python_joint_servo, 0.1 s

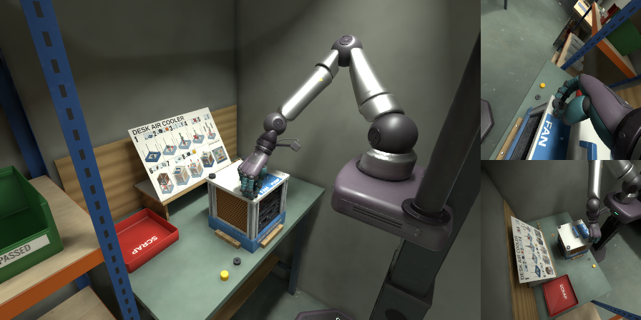R joints 41 58 63 123 140 -20 135, 383 178 253, 0 0 -100, 7 100 0, 20, tips 14 29 125, 24 65 125, 6 64 125, -10 42 56, -22 42 51. Torso joints 920. Base. Camera -19 760 735, 55 -70 -46, -78 -62 1
arm.servo_j([0.717, 1.004, 1.108, 2.148, 2.448, -0.342, 2.350])
arm.gripper.move(0.020)
arm.move_thumb(0.014, 0.029, 0.125)
arm.move_index(0.024, 0.065, 0.125)
arm.move_middle(0.006, 0.064, 0.125)
arm.move_ring(-0.010, 0.042, 0.056)
arm.move_little(-0.022, 0.042, 0.051)
torso.move(0.920)
base.move(0.000, 0.000, 0.000)

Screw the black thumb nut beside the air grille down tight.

arm.servo_j([0.733, 1.173, 1.225, 2.028, 2.436, -0.659, 2.075])
arm.gripper.move(0.025)
arm.move_thumb(0.014, 0.026, 0.124)
arm.move_index(0.024, 0.068, 0.125)
arm.move_middle(0.006, 0.067, 0.125)
arm.move_ring(-0.010, 0.041, 0.056)
arm.move_little(-0.021, 0.041, 0.052)
